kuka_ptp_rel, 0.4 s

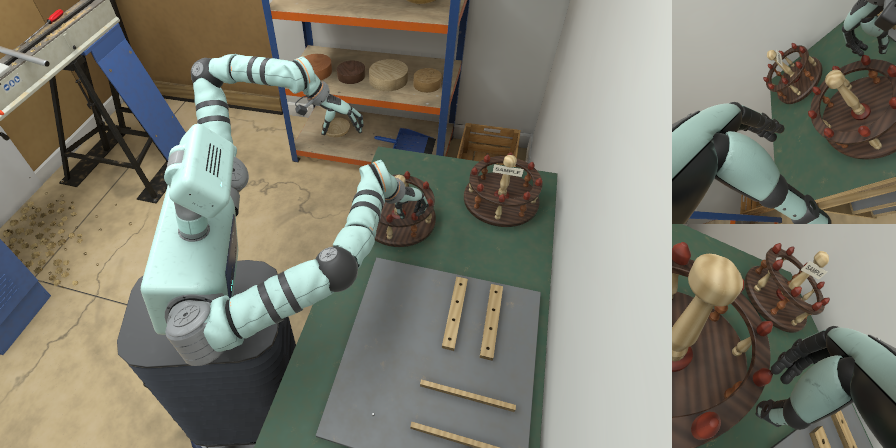R joints 114 12 -82 64 94 -81 90, 566 165 1011, 1 1 -100, 97 26 1, 28, tips 13 19 105, 20 60 106, 5 60 106. L joints 62 127 -30 123 131 -74 52, 401 370 1147, 0 0 -100, -100 0 0, 81, tips 13 10 103, 18 -89 104, 3 -90 105. Torso joints 208. Base. Camera 412 -739 2014, -3 66 -75, 100 -4 -8

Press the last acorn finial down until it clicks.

R: PTP_REL {A1 -1.43, A2 -0.52, A3 -0.67, A4 -0.08, A5 -1.66, A6 1.19, A7 0.20}
L: PTP_REL {A1 -0.37, A2 -0.57, A3 0.30, A4 -0.39, A5 -0.24, A6 -0.31, A7 0.16}
